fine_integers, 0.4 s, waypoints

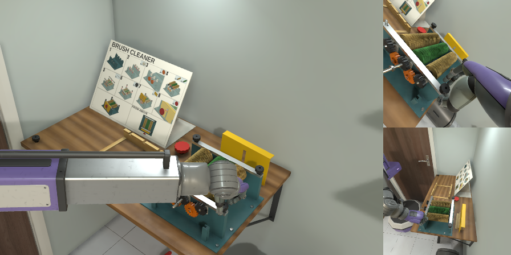R 645 -443 137, 0 0 -100, 97 25 0, 35, tips 15 23 122, 24 72 123, 7 72 123, -8 31 78, -18 32 70. Base. Camera -41 -810 955, 66 47 -59, 61 -79 5
64475,-44269,13672,-19166,-24850,-23,3456,1543,2260,12188,2363,7184,12251,665,7246,12289,-844,3128,7829,-1809,3198,6992,0,0,0

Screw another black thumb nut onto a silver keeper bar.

64674,-44130,13696,-19194,-24857,0,3205,1543,2458,12189,2335,7116,12321,664,6887,12290,-847,3102,7779,-1791,3215,7037,4,-8,-4
